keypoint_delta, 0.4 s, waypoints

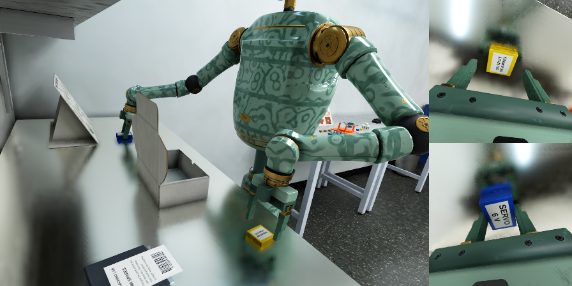R -410 422 1220, -24 97 -10, 44 1 -90, 49. L 167 402 556, -11 99 -9, 61 0 -80, 86. Base. Camera 1353, 3 33 94, 100 -10 0

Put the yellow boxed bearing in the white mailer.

R500500500504500493497499505 L499524500478500530524500469 B500500500
